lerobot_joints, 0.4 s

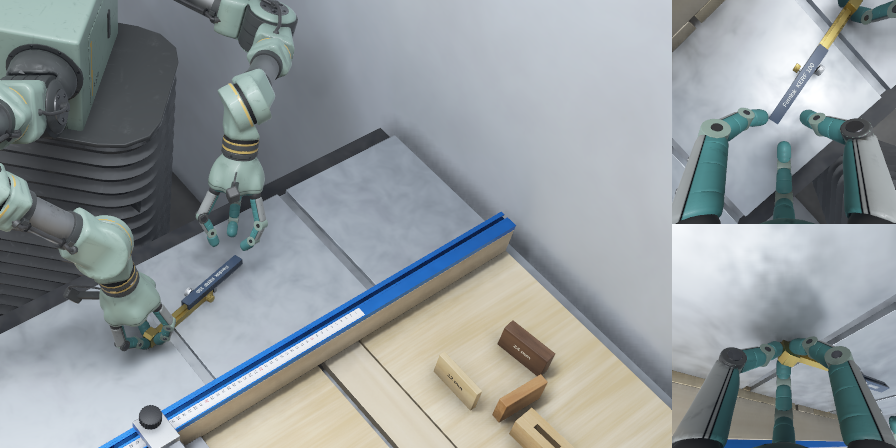R joints 14 127 -45 132 -90 37 133, 291 -480 20, 28 4 -96, 49 85 18, 12, tips 0 -10 145, 14 8 146, -14 7 146. L joints 86 -16 -75 83 -130 96 -80, 390 -286 69, 4 -43 -90, -85 -49 20, 42, tips 0 29 146, 25 -15 146, -25 -14 146. Torso joints 258. Camera 487 -1481 1540, 4 65 -76, 99 10 14
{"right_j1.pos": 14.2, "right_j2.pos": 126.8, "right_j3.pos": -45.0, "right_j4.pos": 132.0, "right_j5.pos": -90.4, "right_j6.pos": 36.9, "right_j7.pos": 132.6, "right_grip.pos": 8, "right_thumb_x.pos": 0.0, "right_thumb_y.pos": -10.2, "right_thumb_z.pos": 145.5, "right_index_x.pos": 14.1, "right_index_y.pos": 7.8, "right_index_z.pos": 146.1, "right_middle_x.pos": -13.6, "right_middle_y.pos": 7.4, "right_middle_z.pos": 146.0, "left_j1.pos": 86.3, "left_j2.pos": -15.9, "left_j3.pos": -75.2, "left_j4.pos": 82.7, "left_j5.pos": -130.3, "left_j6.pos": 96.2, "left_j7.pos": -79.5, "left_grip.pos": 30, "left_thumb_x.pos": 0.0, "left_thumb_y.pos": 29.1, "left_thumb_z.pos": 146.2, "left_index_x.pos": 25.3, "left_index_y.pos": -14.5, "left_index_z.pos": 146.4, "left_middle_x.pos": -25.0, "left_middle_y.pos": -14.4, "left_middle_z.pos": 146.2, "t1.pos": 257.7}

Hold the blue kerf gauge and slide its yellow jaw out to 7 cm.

{"right_j1.pos": 17.2, "right_j2.pos": 130.9, "right_j3.pos": -52.0, "right_j4.pos": 137.2, "right_j5.pos": -99.3, "right_j6.pos": 33.5, "right_j7.pos": 152.5, "right_grip.pos": 0, "right_thumb_x.pos": 0.0, "right_thumb_y.pos": -1.7, "right_thumb_z.pos": 141.2, "right_index_x.pos": -2.9, "right_index_y.pos": 1.7, "right_index_z.pos": 137.1, "right_middle_x.pos": 2.2, "right_middle_y.pos": 1.0, "right_middle_z.pos": 138.0, "left_j1.pos": 89.6, "left_j2.pos": -14.6, "left_j3.pos": -73.3, "left_j4.pos": 84.0, "left_j5.pos": -128.0, "left_j6.pos": 98.2, "left_j7.pos": -79.7, "left_grip.pos": 30, "left_thumb_x.pos": 0.0, "left_thumb_y.pos": 28.7, "left_thumb_z.pos": 146.4, "left_index_x.pos": 24.8, "left_index_y.pos": -14.5, "left_index_z.pos": 147.0, "left_middle_x.pos": -25.1, "left_middle_y.pos": -14.6, "left_middle_z.pos": 146.1, "t1.pos": 257.7}
